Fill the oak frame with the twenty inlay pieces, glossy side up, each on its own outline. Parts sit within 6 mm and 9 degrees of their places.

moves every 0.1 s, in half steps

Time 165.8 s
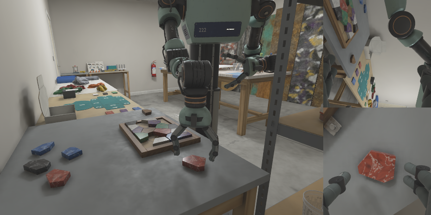C516 R523572374500600500597500476086t500448646i512551647m488551647e516507454 L577521474401515496485401503126t500575645i512426647m488426647e642508556

R498516504500498500500t500504500i500499500m500499500
R498530504t500508500i500497500m500496500
R498530504t500503500i500499500m500499500
R499516502t500504500i500497500m500497500
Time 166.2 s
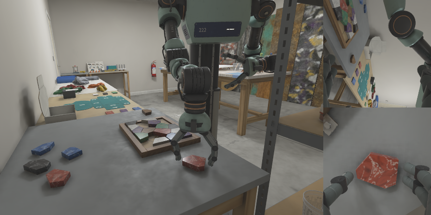C516 R523577375500600500597500477079t500453646i512549647m488549647e516506453 L577521474401515496485401503126t500575645i512426647m488426647e642509556

R499508502t500507499i500495500m500495500
Rt500509499i500493500m500493500
Rt500497500i500499500m500499500
Rt500493500i500502500m500503500
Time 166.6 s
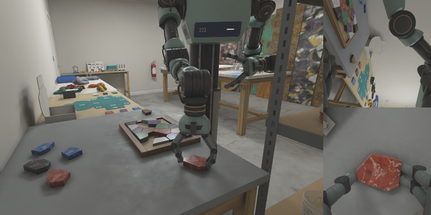C516 R523578374500600500597500477068t500459645i512545647m488544647e516506453 L577521474401515496485401503126t500575645i512426647m488426647e642509556

Rt500492500i500503500
Rt500504500i500495500m500495500
Rt500505500i500495500m500495500
Rt500505500
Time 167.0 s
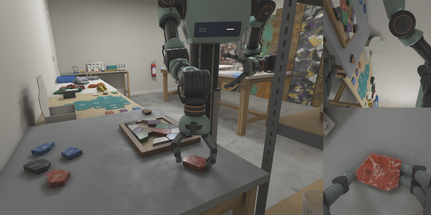C516 R523578374500600500597500477070t500456645i512543647m488543647e516506453 L577521474401515496485401503126t500575645i512426647m488426647e642509556

Rt500505500i500495500m500495500
Rt500505500i500495500m500495500
Rt500499500i500500499m500495500
Rt500502500i500498500m500499500
Rt500507499i500496499m500496499
Rt500512499i500493500m500494499
Ri500492499m500493499
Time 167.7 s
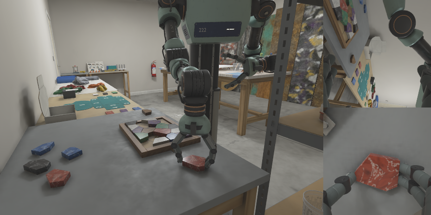C516 R523578375500600500597500477064t500459645i512541646m488540647e516506453 L577521474401515496485401503126t500575645i512426647m488426647e642509555

R499494502t500511499i500491499m500492499
R499484502
R497470505500502500500
R491454518500508500500
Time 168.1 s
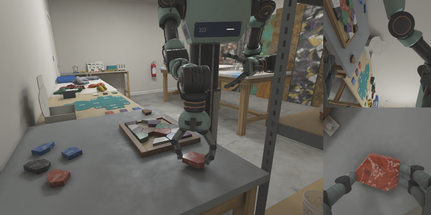C516 R522574375500600500597500476064t500459645i512541646m488540646e516507454 L577521474401515496485401503126t500575645i512426647m488426647e642509556

R480448537500516500500
R460460565500524500500
R443476593500530500500
R434490608500534500500
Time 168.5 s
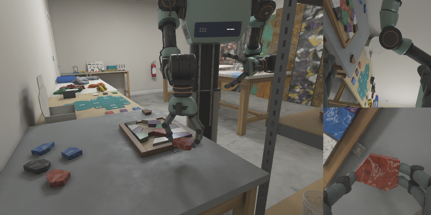C516 R514567390500600499591500458064t500459645i512541646m488540646e512516466 L578521474401515496485401503126t500575645i512426647m488426647e642509556

R430496615500536500500
R429500617502536501500
R430500615502536501500
R431498613500536500500
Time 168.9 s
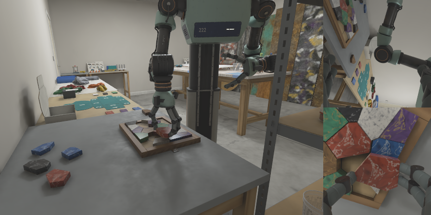C516 R499567414500600499577500436064t500459645i512541646m488540646e497522489 L577521474401515496485401503126t500575645i512426647m488426647e642509555

R430498615500536500500
R430498615500536500500
R429500617503536499500
R434500606503532499500
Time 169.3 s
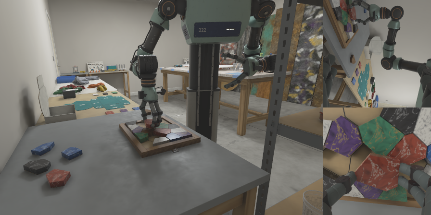C516 R484567438500600500558500419064t500459645i512541646m488540646e469514513 L577521474401515496485401503126t500575645i512426647m488426647e642509555

R443500593500528500500
R453500580500526500500
R463504564501522498500
R475508544503516499500
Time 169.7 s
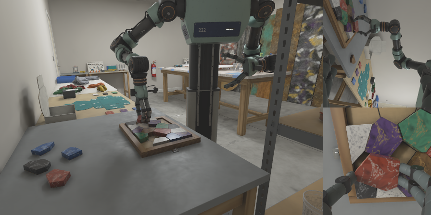C516 R475568453500600500544500410064t500459645i512541646m488540646e444488522 L577521474401515496485401503126t500575645i512426647m488426647e642509555

R486508524502508501500
R494506513500504500500
hold
hold
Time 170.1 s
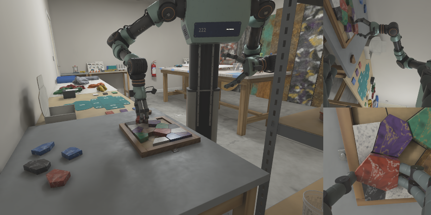C516 R474570455500600500541500409064t500459645i512541646m488540646e441482522 L577521474401515496485401503126t500575645i512426647m488426647e642509555

hold
hold
R501498498
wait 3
R502502501500504500500
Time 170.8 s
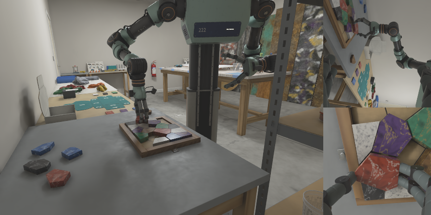C516 R474570455500600500541500409064t500459645i512541646m488540646e441482522 L577521474401515496485401503126t500575645i512426647m488426647e642509555

R501506498500508500500
R501510498
R502512501
R502512501
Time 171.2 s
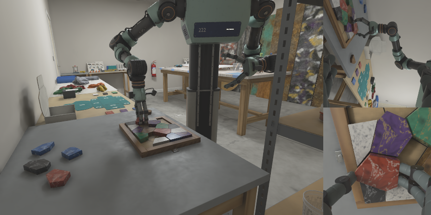C516 R474572455500600500538500407064t500459645i512541646m488540646e443486523 L577521474401515496485401503126t500575645i512426647m488426647e642509555

R502510501
R500510500
R500508500
hold
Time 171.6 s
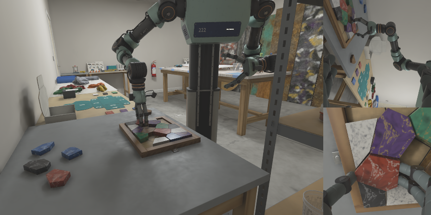C516 R474574455500600500538500408064t500459645i512541646m488540646e446489525 L577521474401515496485401503126t500575645i512426647m488426647e642509555

hold
R502498501
hold
Rt500508499i500494500m500494500
R502500501t500503500i500498500m500498500
Rt500499500i500501500m500501500
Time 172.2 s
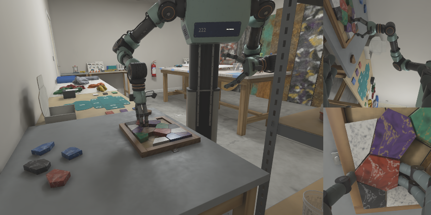C516 R474575455500600500538500408065t500459645i512541647m488540647e446490525 L577521474401515496485401503126t500575645i512426647m488426647e642509555

Rt500498500i500502500m500502500
Rt500497500i500503500m500503500
R500492500t500496500i500504500m500504500
R500482500i500503500
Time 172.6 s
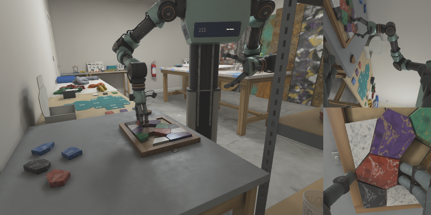C516 R474574455500600500538500407072t500455646i512545647m488544647e446490525 L577521474401515496485401503126t500575645i512426647m488426647e642509555

R500470500i500501500
R502464501
R502468501
R502476501
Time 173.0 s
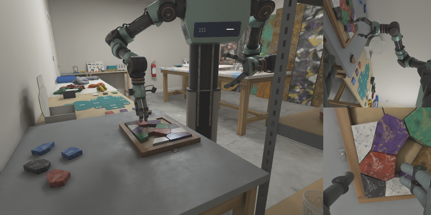C516 R474568455500600500538500408074t500454645i512545647m488545647e439480520 L577521474401515496485401503126t500575645i512426647m488426647e642509555

hold
hold
hold
hold
B501499500
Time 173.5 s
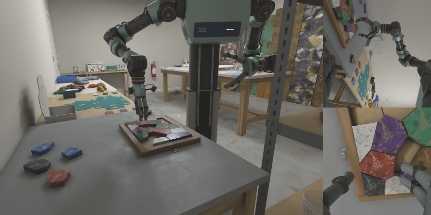C516 R474567455500600500538500408074t500454645i512545647m488545647e437477518 L577521474401515496485401503126t500575645i512426647m488426647e642509555

B509495500
R500498500 B522489500
B533485501
R497504488502500501500 B534484501
